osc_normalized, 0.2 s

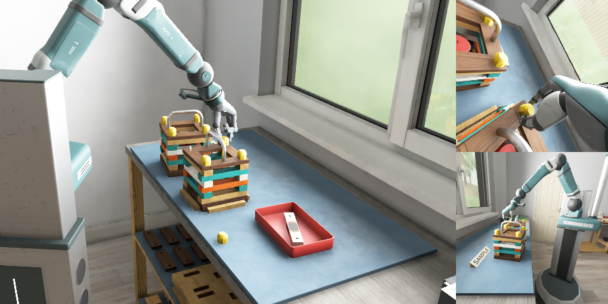R 371 -450 175, -20 -6 -98, 76 -65 -11, 14, tips 15 26 125, 15 66 126, 6 43 74. Base. Camera -1036 -507 714, 92 3 -38, 4 -100 3

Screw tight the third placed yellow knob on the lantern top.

[-0.002, 0.002, 0.000, -0.010, 0.003, 0.028, 1.00, 0.004, 0.037, -0.017, 0.005, -0.025, -0.017, 0.002, 0.001, -0.008, 0.000, 0.000, 0.000]
